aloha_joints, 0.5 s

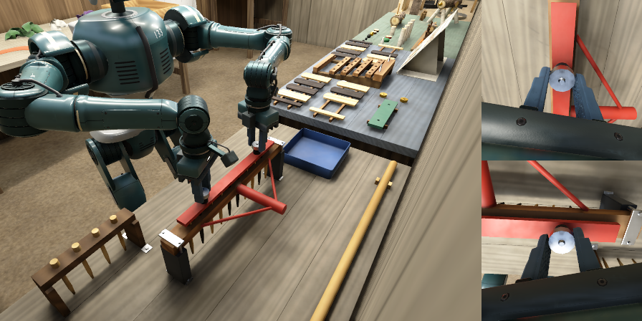R joints 99 29 -102 85 -82 83 -151, 517 -127 198, 1 1 -100, 43 -90 0, 31. L joints 90 30 -88 94 90 -92 152, 477 109 200, -1 1 -100, 100 -4 -1, 31. Torso joints 385. Base. Camera 953 -438 702, -56 56 -61, 71 70 -1
[1.569, 0.523, -1.541, 1.637, 1.575, -1.613, 2.645, 0.28, 1.725, 0.504, -1.776, 1.488, -1.427, 1.444, -2.627, 0.28, 0.385, 0.000, 0.000, 0.000]

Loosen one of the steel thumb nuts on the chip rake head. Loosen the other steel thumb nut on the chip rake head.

[1.567, 0.525, -1.536, 1.640, 1.566, -1.613, 2.756, 0.42, 1.720, 0.510, -1.768, 1.495, -1.434, 1.448, -2.726, 0.38, 0.385, 0.000, 0.000, 0.000]
